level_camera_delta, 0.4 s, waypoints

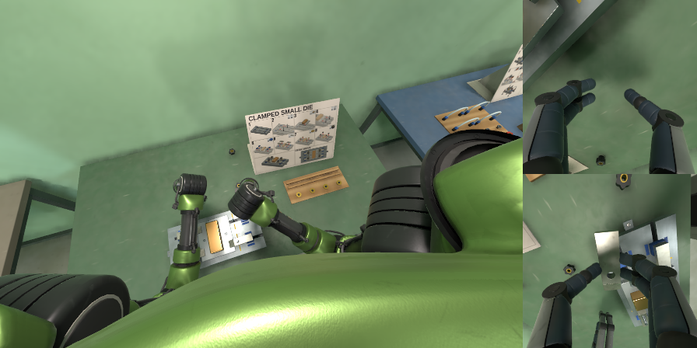R -39 709 214, 1 100 -3, 1 -3 -100, 21, tips 0 -19 144, 12 19 146, -12 19 146. L -288 785 260, -1 100 0, -90 -1 43, 40, tips 0 29 146, 12 -28 147, -12 -28 147. Base. Camera 856, 0 90 43, 100 0 0

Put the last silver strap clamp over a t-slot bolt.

R428527457499468501485t500527487i500474488m500474488 L500500500500500500499i500500500m500500500 B500500500
